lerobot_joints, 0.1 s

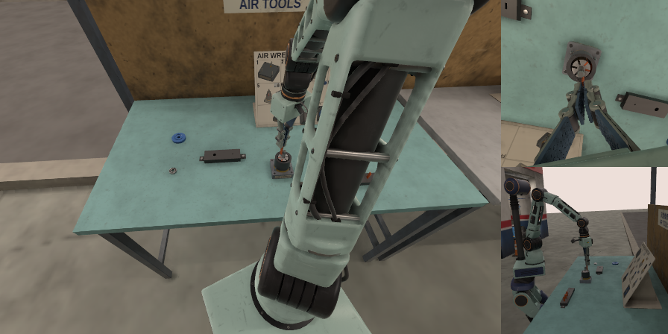R joints 44 13 14 116 -1 48 -39, 396 -208 137, 7 1 -100, -16 99 0, 2. Torso joints 343. Camera -11 102 624, 57 -27 -78, -43 -90 0
{"j1.pos": 43.9, "j2.pos": 13.3, "j3.pos": 14.1, "j4.pos": 116.4, "j5.pos": -0.8, "j6.pos": 47.8, "j7.pos": -38.6, "grip.pos": 1, "t1.pos": 343.3}

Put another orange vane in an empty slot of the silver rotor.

{"j1.pos": 43.7, "j2.pos": 13.9, "j3.pos": 14.0, "j4.pos": 116.8, "j5.pos": -1.1, "j6.pos": 46.8, "j7.pos": -38.5, "grip.pos": 0, "t1.pos": 343.4}
